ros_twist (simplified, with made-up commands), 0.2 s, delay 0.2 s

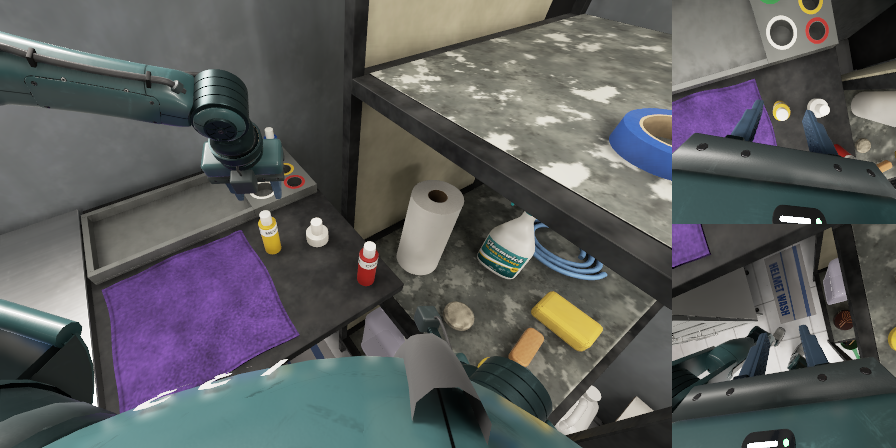R 250 -31 919, 21 38 -90, 70 -70 -13, 42. L 462 258 1056, 33 11 -94, 32 -95 0, 56. Base. Head 15 48. Camera 105 20 1422, 65 17 -74, 26 -97 0

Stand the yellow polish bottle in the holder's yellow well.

right_twist: {linear: {x: 0.000, y: 0.000, z: 0.000}, angular: {x: 0.00, y: 0.00, z: 0.00}}
right_gripper: {position: 0.042}
left_twist: {linear: {x: -0.003, y: 0.001, z: -0.016}, angular: {x: 0.00, y: 0.00, z: 0.00}}
left_gripper: {position: 0.056}
cmd_vel: {linear: {x: 0.000, y: 0.000}, angular: {z: 0.00}}
head: {pan: 0.00, tilt: 0.00}
